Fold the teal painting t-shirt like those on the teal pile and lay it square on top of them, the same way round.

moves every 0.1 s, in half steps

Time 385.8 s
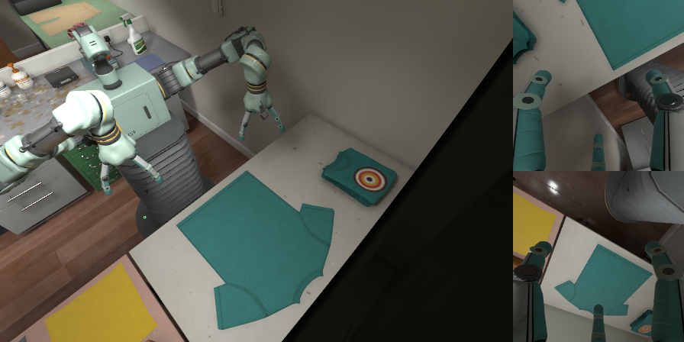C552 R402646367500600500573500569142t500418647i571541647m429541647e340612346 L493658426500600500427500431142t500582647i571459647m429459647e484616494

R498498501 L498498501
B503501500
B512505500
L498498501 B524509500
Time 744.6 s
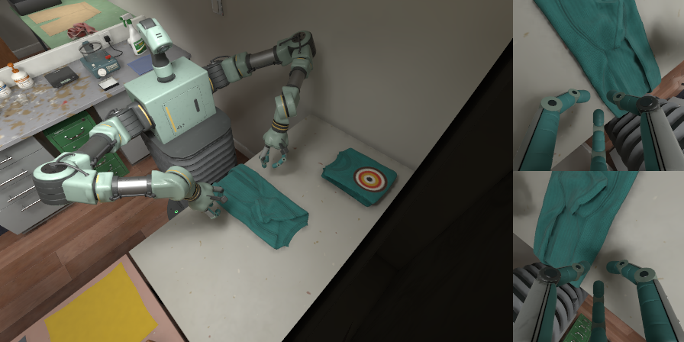C552 R453697369528593526433538437029t500477647i519511647m480512647e368625346 L501696415473593475433463436029t500523647i519488646m481489647e535624495

Ri501500500
hold
R499498504i500499500m501499500 L497500503i500501500
R500506516 L488506503
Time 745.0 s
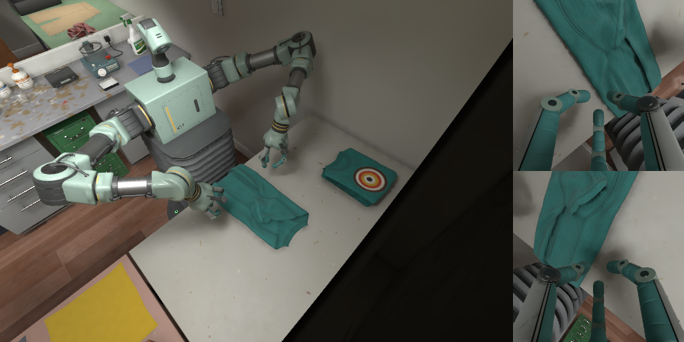C552 R453697369528593526433538437029t500477647i520511647m480511647e368625346 L501696414473593475433463436029t500523647i519489646m481489647e535624495

R503514528501500498500t500501500 L478514504498500501500t500499500
R506524540503500497500t500505499i494497498m505497498 L468524504497500503500t500495498i495502498m505503498
R508532546505500495500t500503500i497499500m503499500 L462532504495500503500t500497500i497501500m503501500
R509538549505500495500t500506498i492496497m508496497 L460538504495500505500t500495498i494503498m506503498
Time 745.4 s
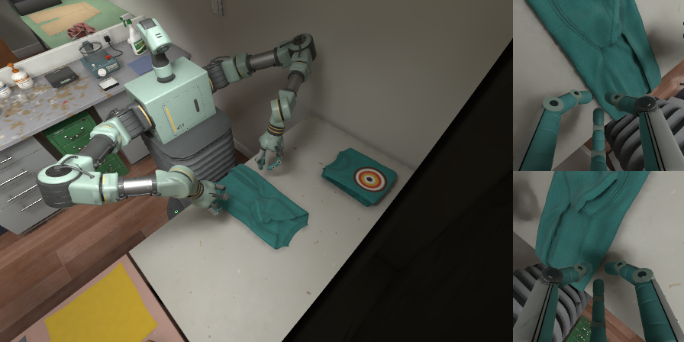C552 R454701376529592528433540437022t500481646i516509646m484509646e370627346 L496701415471592473433461437022t500519646i517490646m484490646e535626494

R509544551505500495500t500502501i499499501m501500501 L459542502495500505500t500490496i487507494m513507494
R509546549505500495500t500504498i495497498m504497498 L461546502495500505500t500499500i499501500m502501500
R510548545505500495500t500509496i489494494m510494495 L465548501495500505500t500494498i492505496m508505496e505528480
R510546537505500495500t500502500i498499500m501499500 L469548500495500505500t500503503i504498504m495497504
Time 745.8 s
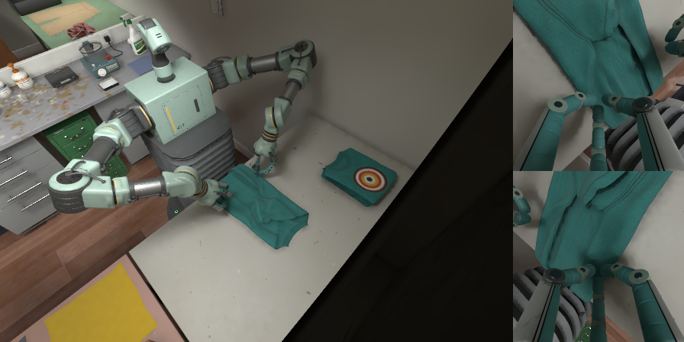C552 R456709384532590530435544438005t500488644i508505643m491505643e374631345 L489709415468590471435457438007t500513644i509495643m491495643e536631492

R508544531505500495500t500505498i494497497m506497497 L475546500495500505500t500499500i498501500m502501500
R506540523503500495500t500497502i504502503m497502503 L481540499495500503500t500492497i491505495m510506495
R505532519503500495500t500505498i493496497m507496497 L485532500497500503500t500499500i499501500m501501500
R505520513t500498502i502501502m497501502 L487520497t500494498i494504497m506504497
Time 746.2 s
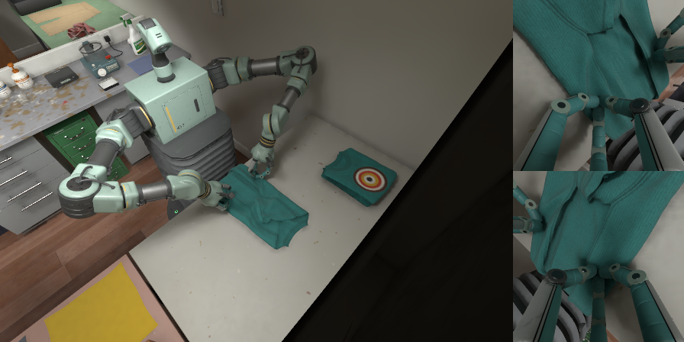C552 R458716387534588532436547439002t500489644i507504643m493504643e377636344 L486716414466589469436454439002t500511644i507496643m493496643e537636490

R507508511t500504498i494497497m505497497 L489508497t500505503i506496504m493496504
R506500509t500495502i506504503m494504503 L490500494
R509498510t500496502m495503503 L490498492m494496503
R509498510 L487498491
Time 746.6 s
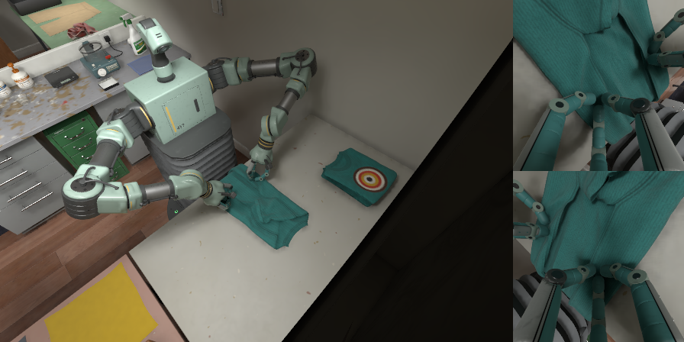C552 R459717389535588532436547440011t500486646i511506645m488507646e379637343 L485717413466589469436454439012t500514646i512493646m488493646e537637488

R509498512e519494503 L487498489
R509496512 L487498489
R509496512 L487498489
R507498511 L488498493
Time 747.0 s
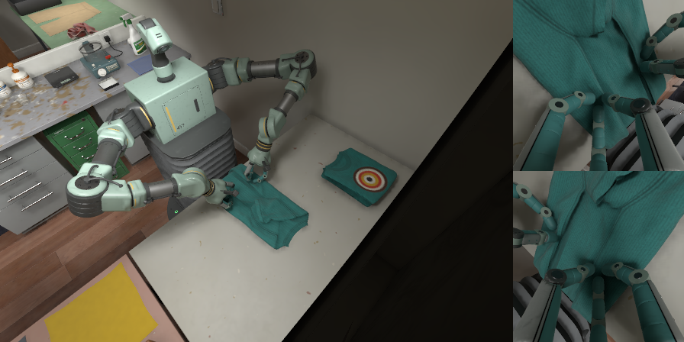C552 R461717391535588532436547440013t500485646i512507646m487507646e382636344 L483717411466589469436454439013t500515647i512493646m487493646e536637485

R506498509 L490498494
L493498498
L496498499
hold
hold
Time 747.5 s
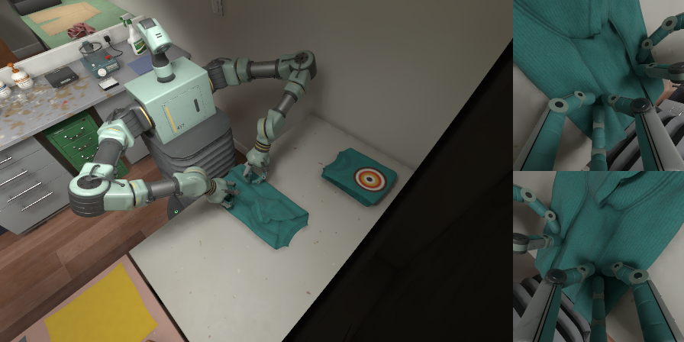C552 R462717391535588532436547440013t500485646i512507646m487507646e383636344 L482717410466589469436454439013t500515647i512493646m487493646e536637483

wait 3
R501498504 L496498499
R503498505 L493498498
R506498507 L490498494
R506498509 L490498494
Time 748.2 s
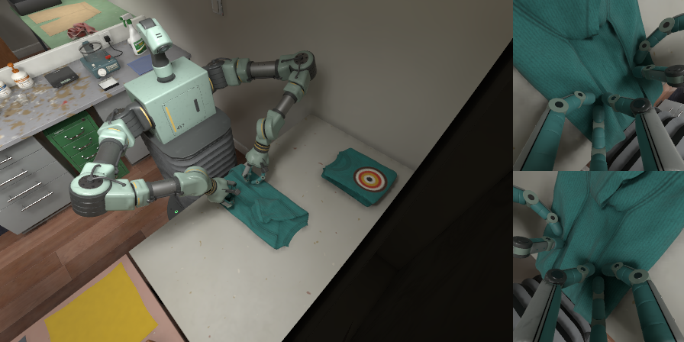C552 R462717392535588532436547440013t500485646i512507646m487507646e384636344 L481717409466589469436454439013t500515647i512493646m487493646e536637482

R506498509 L492498494
R504498507 L493498496
R502498506
L496498499
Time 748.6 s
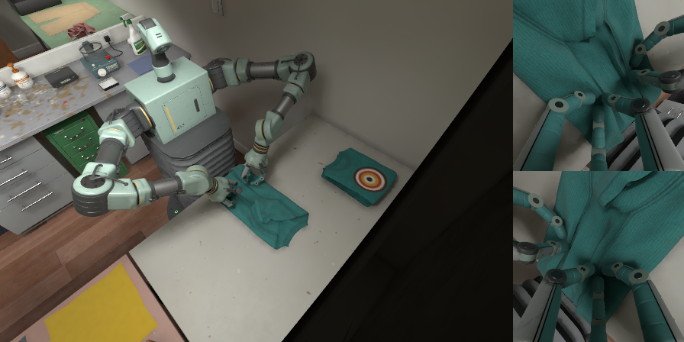C552 R463717393535588532436547440013t500485646i512507646m487507646e385636345 L480717408466589469436454439013t500515647i512493646m487493646e535637481

hold
hold
hold
R499486502 L499486502
R500476500t500499500i501501500m499501500 L501476502t500501500i501499500m499499500
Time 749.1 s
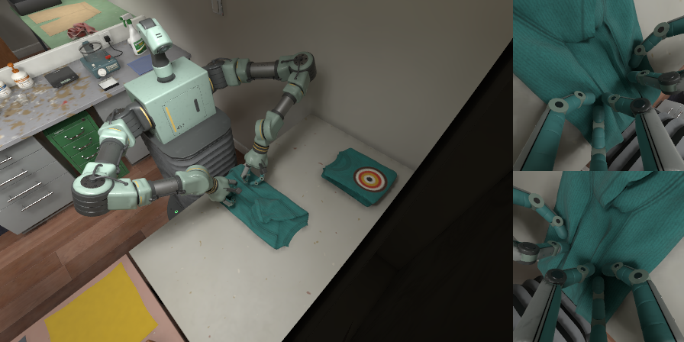C552 R463716393535588532436547440013t500485646i512507646m487507646e385636345 L480716408466589469436454439013t500515647i513493646m487493646e535636481

R502470493499500502500 L508470500499500498500
R504472484497500503500t500498500i502501500m498501500 L516472498503500497500t500503500i502499500m498499500
R506474476495500505500 L525474493505500495500t500502500
R509474471493500506500t500497500i503501500m497502500 L533474491507500494500t500503500i503498500m497499500
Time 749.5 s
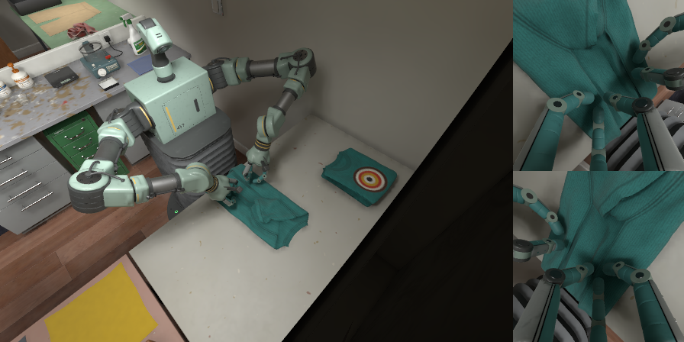C552 R464712390533589531435545439017t500483646i514508646m485508646e385633345 L483712407468590470435456438018t500517647i514492646m485492646e535634482

R512474466494500508500m498501500 L538474488506500492500m498499500
R515474461492500508500t500496500i504502500m497502500 L542474487506500492500t500503500i503498500m497498500
R519474456492500508500 L545474484508500492500
R523474453490500509500t500496500i504502500m496502500 L549474481508500492500t500504500i504498500m497498500e487476483
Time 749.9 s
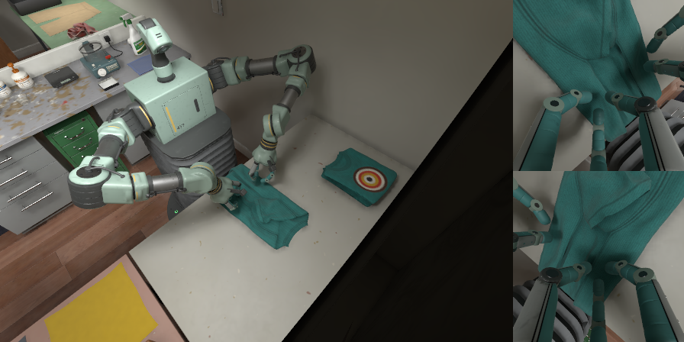C552 R467708383529592527433539437025t500479647i518510646m483510646e386630346 L491708405472592474433462436024t500520647i517490646m483490646e534630482

R526478450490500511500 L552478476510500489500e486478477
R529480447490500511500t500496500i503502500m496502500 L555480473510500489500t500504500i504498500m496498500e484480471
R533484444490500511500 L556484469509500487500t500503500
R539486442488500509500t500496500i504502500m496502500 L559486466510500489500t500504500i504498500m496498500
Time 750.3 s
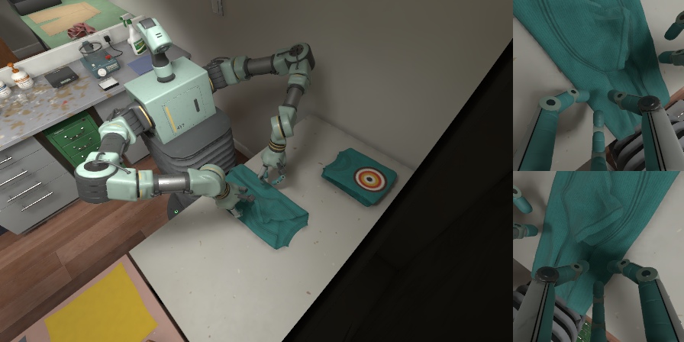C552 R472705373523595522431531435033t500475647i521512646m479512646e392627348 L500705400478595479431470435033t500525647i521488646m479488646e531626478

R541492442488500511500 L558492462509500487500m497498500
R544496441488500511500t500496500i504502500m496502500 L560496459512500489500t500504500i504498500m496498500
R546500440488500511500 L559500458509500487500
R549504442488500509500t500496500i503502500m497502500 L559504456510500489500t500504500i503498500m497498500
